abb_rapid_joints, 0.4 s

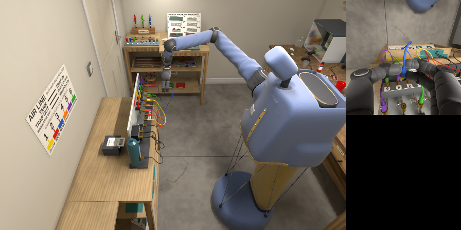R joints 116 67 -107 108 -84 16 45, 696 -454 1033, 6 18 -98, 5 98 18, 5, tips 0 -15 157, 15 12 159, -15 13 160. Torso joints 651. Base. Camera 657 935 2076, -1 -73 -69, -100 1 0
MoveAbsJ [115.6,66.8,-106.9,108.3,-83.6,16.5,45.2], vmax, fine, tool0;
g_MoveTo 4.7;
Set_thumb [0.0,-14.7,157.3];
Set_index [15.2,11.8,159.3];
Set_middle [-15.2,13.1,159.9];
Set_torso [650.7];
Set_base [0.0,0.0,0.0];

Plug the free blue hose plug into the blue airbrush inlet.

MoveAbsJ [124.7,53.5,-123.9,103.4,-82.7,14.8,40.8], vmax, fine, tool0;
g_MoveTo 0.0;
Set_thumb [0.0,1.3,146.8];
Set_index [15.2,-1.8,151.4];
Set_middle [-15.2,-2.2,151.3];
